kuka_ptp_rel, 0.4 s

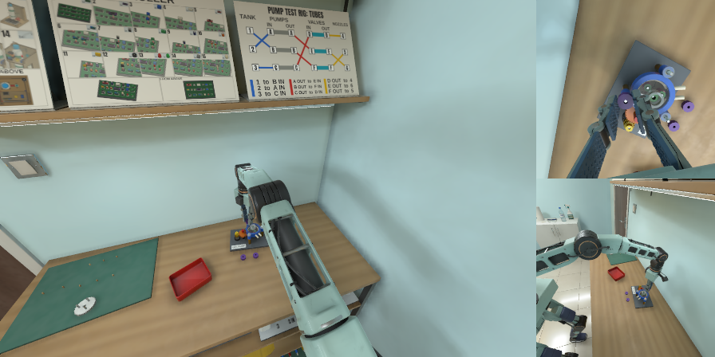R joints -19 67 -6 44 5 69 57, 686 195 883, 0 0 -100, -67 -74 0, 23. Torso joints 375. Base. Camera 10 130 1535, 85 -5 -52, -6 -100 0

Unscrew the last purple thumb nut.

PTP_REL {A1 2.86, A2 0.03, A3 7.79, A4 -0.18, A5 -7.66, A6 0.13, A7 -44.89}
GRIP(0.0)
